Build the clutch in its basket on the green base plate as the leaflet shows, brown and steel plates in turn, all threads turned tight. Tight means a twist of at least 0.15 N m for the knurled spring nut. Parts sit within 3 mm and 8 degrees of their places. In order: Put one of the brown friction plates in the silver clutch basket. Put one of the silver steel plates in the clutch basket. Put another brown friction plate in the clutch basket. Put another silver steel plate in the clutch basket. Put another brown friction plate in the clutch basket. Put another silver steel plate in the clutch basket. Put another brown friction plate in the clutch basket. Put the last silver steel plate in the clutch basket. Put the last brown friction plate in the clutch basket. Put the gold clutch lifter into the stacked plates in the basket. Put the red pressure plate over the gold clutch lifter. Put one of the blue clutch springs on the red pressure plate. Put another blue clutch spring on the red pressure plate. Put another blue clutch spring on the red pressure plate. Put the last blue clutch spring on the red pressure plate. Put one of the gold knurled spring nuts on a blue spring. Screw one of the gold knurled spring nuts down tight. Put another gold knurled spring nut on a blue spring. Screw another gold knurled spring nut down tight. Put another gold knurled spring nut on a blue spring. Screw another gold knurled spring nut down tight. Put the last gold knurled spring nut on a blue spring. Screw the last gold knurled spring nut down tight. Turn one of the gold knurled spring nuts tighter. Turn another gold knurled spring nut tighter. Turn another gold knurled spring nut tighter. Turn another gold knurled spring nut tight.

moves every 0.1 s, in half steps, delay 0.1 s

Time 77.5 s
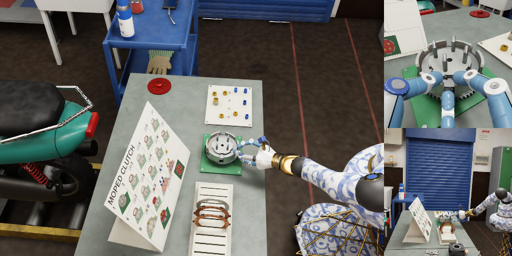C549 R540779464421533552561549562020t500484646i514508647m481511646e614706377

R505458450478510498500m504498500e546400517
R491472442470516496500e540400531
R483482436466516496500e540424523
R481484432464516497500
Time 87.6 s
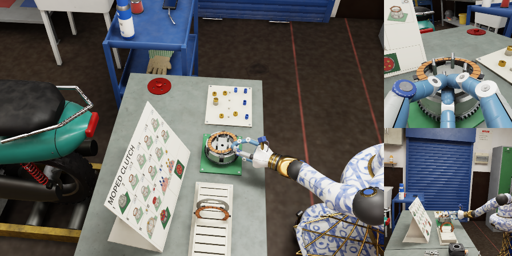C549 R535777467419518555556552565001t500492645i506502645m491505646e614717373

R500514500
hold
hold
hold
R500500498494500492500t500504498i494497496m507496496
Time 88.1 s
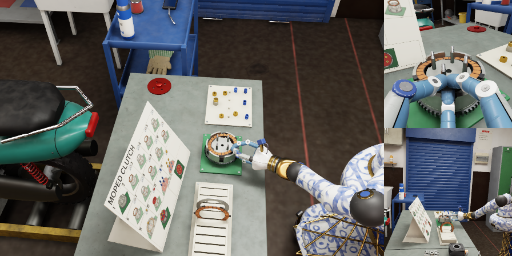C549 R536780467419519555556552565001t500492645i506502645m491505646e613719374

R502500498488500484500t500499500i499500500m501500500
R500500500484500478500i501500500m499500500
R500500500484498476500t500498500i501501500m499500500
R500498500486498480500i501501499m498500499e491416546
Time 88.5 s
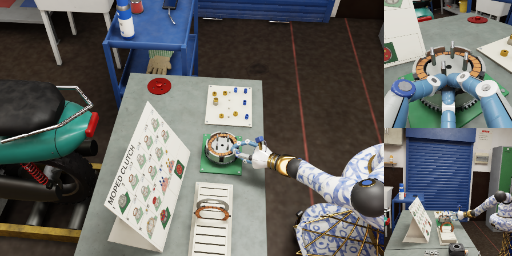C549 R536780467421530554561551561004t500490646i507502646m490507647e612709378

R504498498488500484500t500497500i502502500m498500500
R506500494492500488500t500495500i507505500m495502499e498446534
R510502492494500492500t500495501i506505501m495502500
R516500488496500494500m495501500e506464520
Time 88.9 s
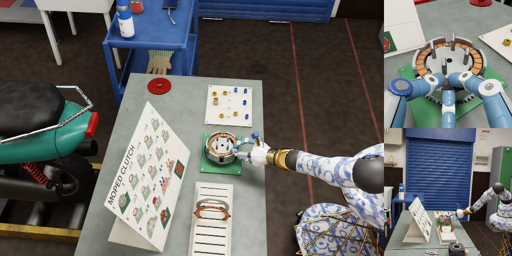C549 R536780467425543550566548557010t500487646i510504646m488508646e611695386

R520494484496500496500e512458520
R522474478494500498500m500499500e526434528
R520456472490504498500m502499500e541414537
R507460464480508496500e543414545
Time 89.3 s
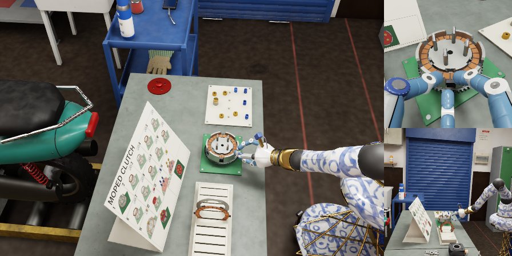C549 R540778463427547549568548556018t500484647i514508646m483509646e614685390

R491474460470510496500e535428548
R483482458466512496500e529442548
R483484456464514495500e525452544
R485484456464512495500e522464534
